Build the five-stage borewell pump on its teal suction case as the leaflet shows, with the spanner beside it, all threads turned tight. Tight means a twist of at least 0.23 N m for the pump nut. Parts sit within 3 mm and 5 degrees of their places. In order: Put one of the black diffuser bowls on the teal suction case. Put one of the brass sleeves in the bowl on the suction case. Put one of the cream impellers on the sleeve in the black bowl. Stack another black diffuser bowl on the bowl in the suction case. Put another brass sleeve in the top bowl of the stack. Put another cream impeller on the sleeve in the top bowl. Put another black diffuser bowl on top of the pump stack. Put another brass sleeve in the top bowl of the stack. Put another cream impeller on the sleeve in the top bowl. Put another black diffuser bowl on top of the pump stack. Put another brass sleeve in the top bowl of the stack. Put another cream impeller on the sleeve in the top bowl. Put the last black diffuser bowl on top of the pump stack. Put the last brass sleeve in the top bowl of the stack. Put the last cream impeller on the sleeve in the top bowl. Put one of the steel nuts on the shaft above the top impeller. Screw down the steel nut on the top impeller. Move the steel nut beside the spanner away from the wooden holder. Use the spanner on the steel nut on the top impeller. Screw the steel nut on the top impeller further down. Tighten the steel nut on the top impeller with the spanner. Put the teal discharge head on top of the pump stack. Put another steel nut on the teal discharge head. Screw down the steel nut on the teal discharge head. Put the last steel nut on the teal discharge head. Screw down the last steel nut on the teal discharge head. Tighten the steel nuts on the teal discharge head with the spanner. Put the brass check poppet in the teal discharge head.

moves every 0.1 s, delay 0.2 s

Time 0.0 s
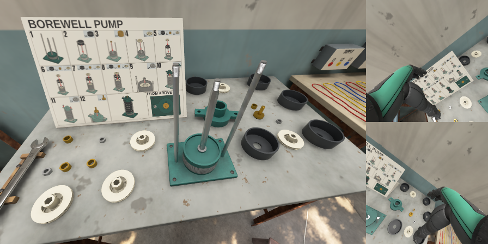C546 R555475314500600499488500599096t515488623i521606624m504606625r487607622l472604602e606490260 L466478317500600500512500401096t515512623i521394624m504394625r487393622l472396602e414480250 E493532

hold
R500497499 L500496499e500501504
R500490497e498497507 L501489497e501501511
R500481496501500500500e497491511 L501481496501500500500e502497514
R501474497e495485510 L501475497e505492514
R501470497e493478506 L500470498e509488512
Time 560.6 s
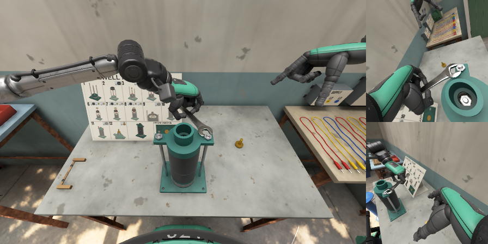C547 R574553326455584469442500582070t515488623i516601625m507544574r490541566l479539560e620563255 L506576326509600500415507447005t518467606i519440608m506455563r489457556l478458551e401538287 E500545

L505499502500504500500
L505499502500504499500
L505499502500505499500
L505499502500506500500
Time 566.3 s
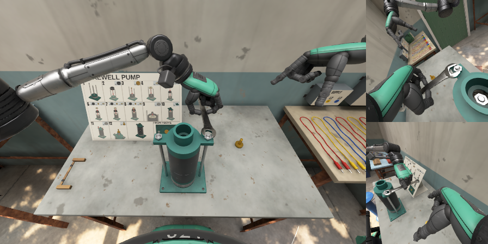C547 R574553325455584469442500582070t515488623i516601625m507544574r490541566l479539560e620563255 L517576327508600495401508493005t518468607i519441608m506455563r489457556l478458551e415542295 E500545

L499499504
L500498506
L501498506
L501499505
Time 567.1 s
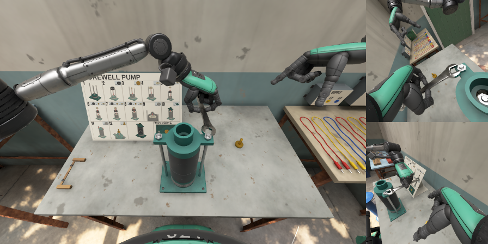C547 R574553326455584469442500582070t515488623i516601625m507544574r490541566l479539560e620563255 L517575329508600495401507491005t518467606i519440608m506455563r489457556l478458551e415542295 E500545

hold
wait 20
L500493504
L500487507501499500500t500493496i501508496
L494478507501497500500
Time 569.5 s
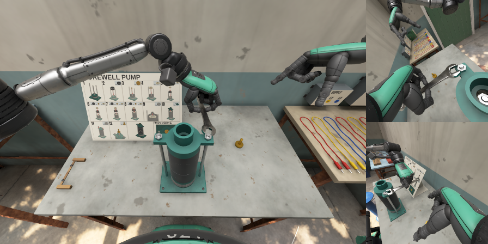C547 R574553326455584469442500582070t515488623i516601625m507544574r490541566l479539560e620563255 L517575330507600495401507491005t518467606i519440608m506455563r489457556l478458551e416542295 E500545

L485473502501494500500t500494497
L471470495502489500500t500496499i502507496e472482486
L460471490503485501500
L451478490502483501500t500495498i502509495m500500501
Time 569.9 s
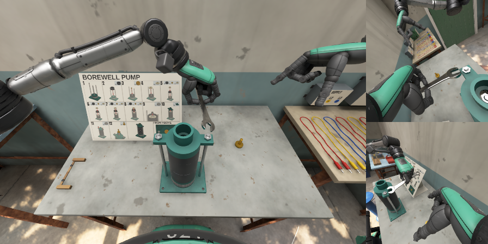C547 R574553325455584469442500582070t515488623i516601625m507544574r490541566l479539560e619563255 L514568332508600496401507487003t518466605i518440609m506455563r489457556l478458551e414539295 E500545

L447488492500482500500t500493497i501511494
L445500497498482499500
L446510500497483499500
L450517501498483500500t500494498i502509494m500500499
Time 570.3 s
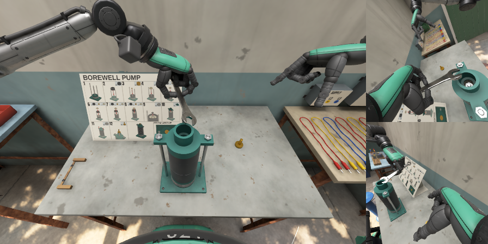C547 R574554326455584469442500582070t515488623i516601625m507544574r490541566l479539560e620563255 L496559328508600501407508465003t519466605i518440609m506455564r489457556l478458551e397534284 E500545

L454519500499482500500t499496499i502508495
L461519498499482500500
L468518496499483501500t499497499i501507495
L481516495499488501500t499498500
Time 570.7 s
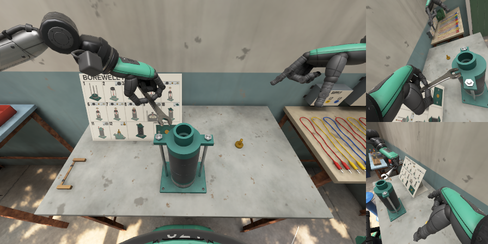C547 R574554326455584469442500582070t515488623i516601625m507544574r490541566l479539560e620563255 L476565328509600501419508443003t519466605i518440609m506455563r489457556l478458551e384536267 E500545

L491514495500494500500i501507496
L498510496m500500501
L501506497r500500501l501501501
L501502499500500501500
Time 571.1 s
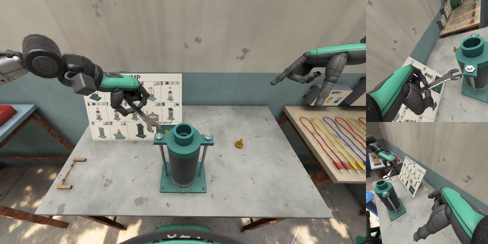C547 R574554326455584469442500582070t515488623i516601625m507544574r490541566l479539560e620563255 L467572327509600502430507429004t518467606i518440609m506455563r489457556l478458551e379537258 E500545

Li501506496m500500501
L500500500
hold
hold
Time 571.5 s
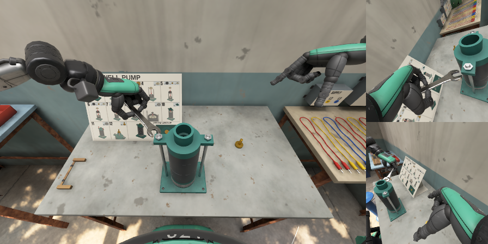C547 R574554326455584469442500582070t515488623i516601625m507544574r490541566l479539560e620563255 L467574326508600502430507429005t518467607i518441609m506455564r490457557l478459552e379537257 E500545

hold
L500499499
Li502507496m500500499
hold
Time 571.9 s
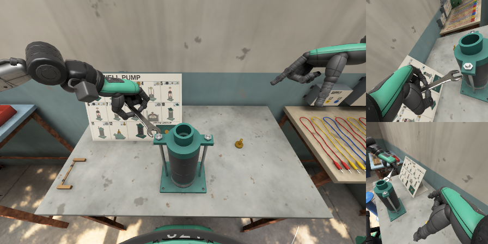C547 R574554326455584469442500582070t515488623i516601625m507544574r490541566l479539560e620563255 L467574326508600502430507429005t518468607i518441609m506455564r490457557l478459552e379537257 E500545

L500499500r500500499
hold
hold
hold
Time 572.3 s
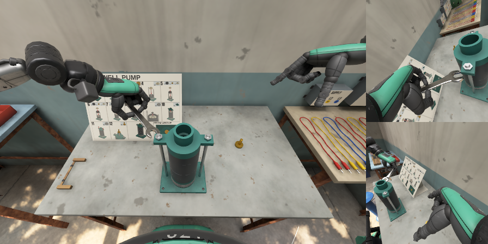C547 R574554326455584469442500582070t515488623i516601625m507544574r490541566l479539560e620563255 L467574326508600502430507429005t518468607i519441609m506455564r490457557l478459552e379537257 E500545

Li500506496m500500501
Lr500500501
Lt500497499
hold
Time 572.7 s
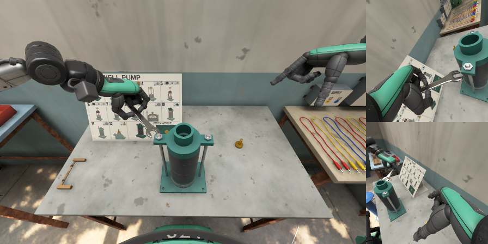C547 R574554326455584469442500582070t515488623i516601625m507544574r490541566l479539560e620563255 L467574326508600502430507429005t518468607i518441609m506455564r490457557l478459552e379537257 E500545

hold
hold
hold
hold
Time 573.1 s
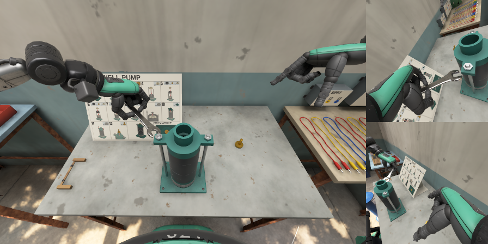C547 R574554326455584469442500582070t515488623i516601625m507544574r490541566l479539560e620563255 L467574326508600502430507429005t518468607i518441609m506455564r490457558l478459552e379537257 E500545

hold
hold
hold
hold
